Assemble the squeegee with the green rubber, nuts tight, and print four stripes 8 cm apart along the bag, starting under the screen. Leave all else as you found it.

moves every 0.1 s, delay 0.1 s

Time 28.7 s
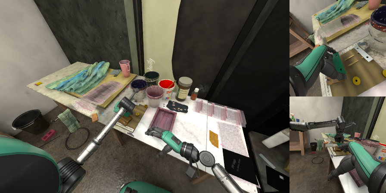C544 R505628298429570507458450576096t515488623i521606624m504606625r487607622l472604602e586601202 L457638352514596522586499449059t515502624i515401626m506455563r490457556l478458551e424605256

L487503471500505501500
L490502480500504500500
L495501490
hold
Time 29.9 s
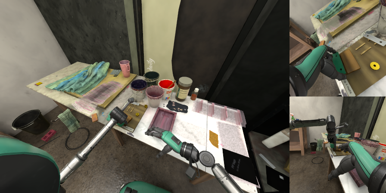C544 R505628298429570507458450576096t515488623i521606624m504606625r487607622l472604602e586600202 L452641342512598515583499444059t515502624i515401626m506455562r490457556l478458551e419604250

L499501500
L498501499
hold
L500500499
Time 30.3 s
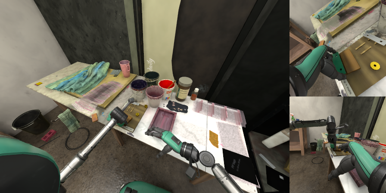C544 R505628298429570507458450576096t515488623i521606624m504606625r487607622l472604602e586600202 L452642341512598515583499444059t515502624i515401626m506455562r490457556l478458551e418604250

L501500499
L502500499
L501500500
L500501501
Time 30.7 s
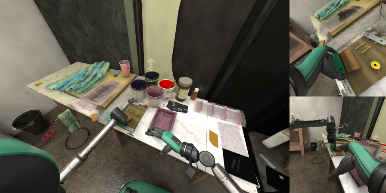C544 R505628298429570507458450576096t515488623i521606624m504606625r487607622l472604602e586600202 L452642341512598515583499444059t515502624i515401626m506455562r490457556l478458551e419604250

L500502501
hold
hold
hold
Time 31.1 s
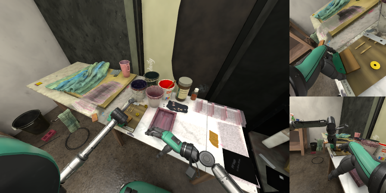C544 R505628298429570507458450576096t515488623i521606624m504606625r487607622l472604602e586600202 L452643342512598515583499444059t515502624i515401626m506455562r490457556l478458551e419604250

L500504500
L500509500
L500511500
L500509500
L500505500
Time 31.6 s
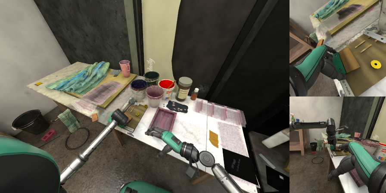C544 R505628298429570507458450576096t515488623i521606624m504606625r487607622l472604602e586600202 L452646342512598515582499443059t515502624i515401626m506455562r490457556l478458551e419604249

hold
hold
L499501500499500500500t500493501i500506501
Lt501500500i500501500
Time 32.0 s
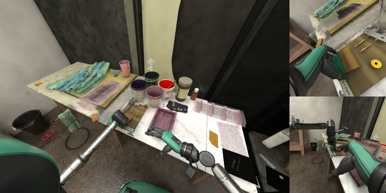C544 R505628298429570507458450576096t515488623i521606624m504606625r487607622l472604602e586600203 L452647342512598515582499443059t515502624i515401626m506455562r490457556l478458551e419604250

Lt500501500i500499500
L500499500501500500500t500501500i500498500
L500491500t500502501i500498500
L500483502t500502500i500498499
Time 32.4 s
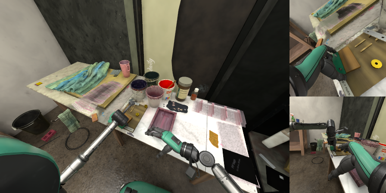C544 R505628298429570507458450576096t515488623i521606624m504606625r487607622l472604602e586600202 L452647341512598515582499443063t516505624i515399625m506455562r490457556l478458551e419604249

L505479513500498499500t500505499i500497499m500501504r500502504l500501503e506500517
L511481526501495499500i500498499m500502507e516501529
L517489538501493499500i500497499m500501508r500502507l501502506
L521497546502492500500m500501507r500500504l501501503
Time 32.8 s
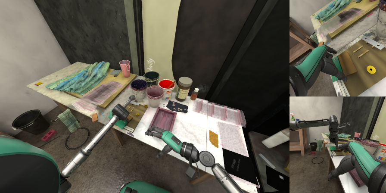C544 R505628298429570507458450576096t515488623i521606624m504606625r487607622l472604602e586600203 L455639349512598517585499448067t516509624i515399625m506456567r490459559l478459553e425604260

L522502550502492500500m500500505r500500504l500500503
L522502550503491499500l500500502
L521502547503492499500r500500502
L520502542502493499500m500500501r500500502e528480539
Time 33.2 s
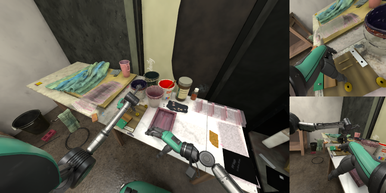C544 R505628298429570507458450576096t515488623i521606624m504606625r487607622l472604602e586600202 L463639367510597520590499457068t516510623i515399625m506457573r490459563l478460557e438602273

L515501533502494500500l501500501e516479534
L510500523502496500500r500501501e508482526
L504500512r500501501
L501500504l500501501
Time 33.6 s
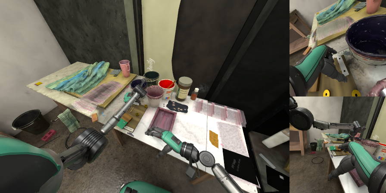C544 R505628298429570507458450576096t515488623i521606624m504606625r487607622l472604602e586600202 L469640382508597524594500465068t516510623i515399625m506457574r490459565l479460559e447593288

hold
hold
L499507498500499500500
L499513496500498499500
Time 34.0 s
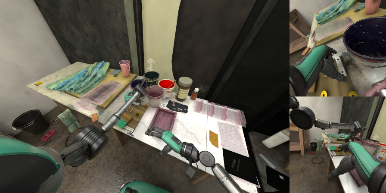C544 R505628298429570507458450576096t515488623i521606624m504606625r487607622l472604602e586600202 L469640383509597524594500465068t516510623i515398625m506457574r490460566l478461560e447593288

L500515497
L500513499
hold
hold
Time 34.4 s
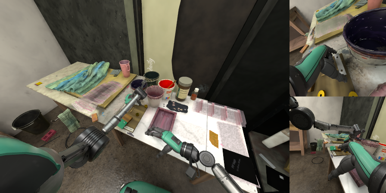C544 R505628298429570507458450576096t515488623i521606624m504606625r487607622l472604602e586600202 L469646381509597524594500467068t516510623i515398625m506457574r490460566l478461560e447594287

L501500500
hold
hold
L500499500
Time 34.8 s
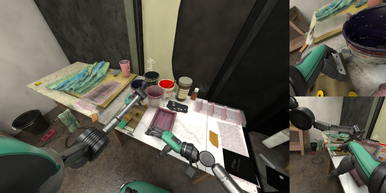C544 R505628298429570507458450576096t515488623i521606624m504606625r487607622l472604602e586600202 L469646382509597524594499467068t516510623i515398625m506457574r490460566l478461560e448594287

hold
hold
L500499500
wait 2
L499499500501500500500t500492501i500504500
L499499500502500500500i500504500
L500499500503500500500t499493501i500503500
L500500499i500499500
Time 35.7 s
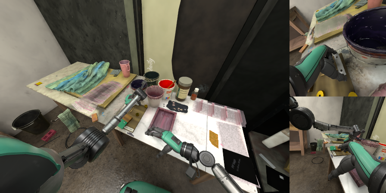C544 R505628298429570507458450576096t515488623i521606624m504606625r487607622l472604602e586600202 L469646382509596526594500467062t516507624i515402626m506457574r490460566l478461560e447594286

Lt500490502i500504501m500500498r500500498l501499498
L500500500499500500500t501485503i500509502m500500497r500500497
L500499501498500500500i500512502m500500497l501499497
L500500500498500501500i500513502m500500497r500500497
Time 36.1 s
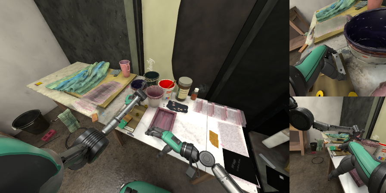C544 R505628298429570507458450576096t515488623i521606624m504606625r487607622l472604602e586600202 L469646382509596526594500467060t515504625i515401626m506457572r490460564l479460558e447594286

L500500500m500500497r500500497l501500498
Lt500487501i500511502m500500497l500500498
Lm500500497r500500497l500500498
hold
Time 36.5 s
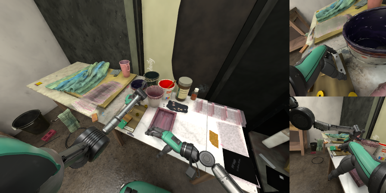C544 R505628298429570507458450576096t515488623i521606624m504606625r487607622l472604602e586600202 L469646382508596525594501467059t516504625i515402626m506457568r490460561l479460555e448594287

L500499500i500512502m500500497r500499497l500499498
L500495500
L499489499m500500497r500499498l500499498
L499481498
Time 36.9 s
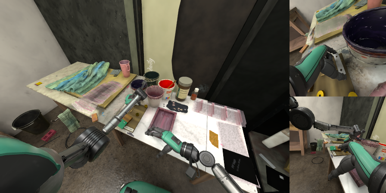C544 R505628298429570507458450576096t515488623i521606624m504606625r487607622l472604602e586600202 L469645382508596525594501467059t516504625i515402626m506457565r490459558l478459553e447594287

L497476494
L491482481500503500500m500499499r500499499l500499499
L484493465500507500500e465516473
L480500456500509500500e457517465
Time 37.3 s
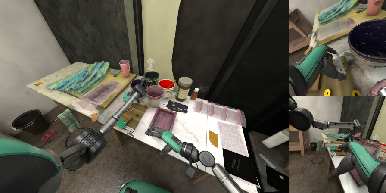C544 R505628298429570507458450576096t515488623i521606624m504606625r487607622l472604602e586600202 L467637376509596525593500464059t516504625i515402626m506456563r490458557l478458552e439598280

L479502453499509500500m500499499r500499499e458513462
L479503453499508500500e460509460
L480503454500508500500e460503460
L481503457500508500500
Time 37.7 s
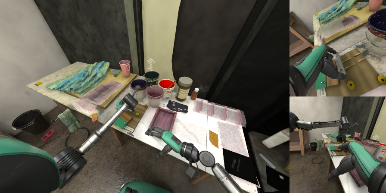C544 R505628298429570507458450576096t515488623i521606624m504606625r487607622l472604602e586600202 L459637357512596523588500453060t516504625i515402626m506455562r490458556l478458551e422602264

L483503461500508500500
L487503471499506500500
L492502480499504500500
L496501490
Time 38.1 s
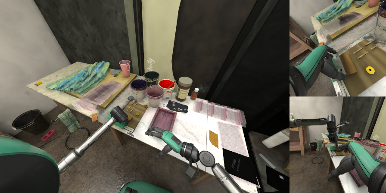C544 R505628298429570507458450576096t515488623i521606624m504606625r487607622l472604602e587600203 L453639343515596522583500444060t516504625i515402626m506455562r490457556l478458551e411600252

hold
hold
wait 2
Lt499488501i501512502
L500500500
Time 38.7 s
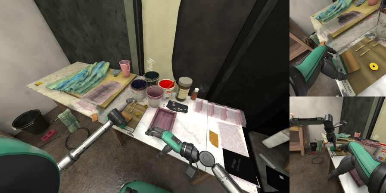C544 R505628298429570507458450576096t515488623i521606624m504606625r487607622l472604602e586600202 L452639341515597521582500443060t516504625i515402626m506455562r490457556l478458551e410600251

hold
hold
L500503502500499500500
L501506503500498501500
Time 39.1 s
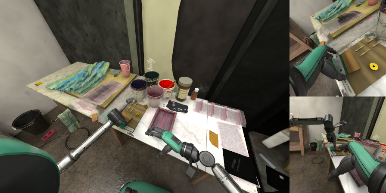C544 R505628298429570507458450576096t515488623i521606624m504606625r487607622l472604602e586600202 L452639341515597521582500443060t515504624i515403626m506455562r490457556l478458551e411600252

L501506503
L501504502
L500502501t501487502i500511502
L499501500
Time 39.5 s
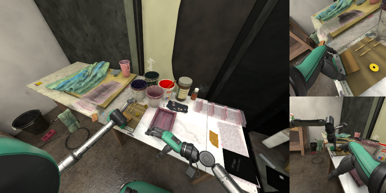C544 R505628298429570507458450576096t515488623i521606624m504606625r487607622l472604602e586600202 L452641342514597521583501445060t515504624i515403626m506455562r490457556l478458551e412600252

L499500499
hold
L500500499
L501500499
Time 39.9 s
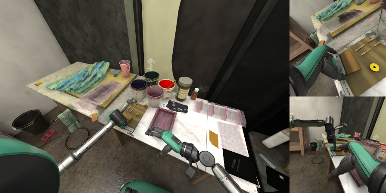C544 R505628298429570507458450576096t515488623i521606624m504606625r487607622l472604602e586600202 L452642342514597522583501445060t515504625i515402626m506455562r490457556l478458551e412600252

hold
L501500500
L500501501
L500502501
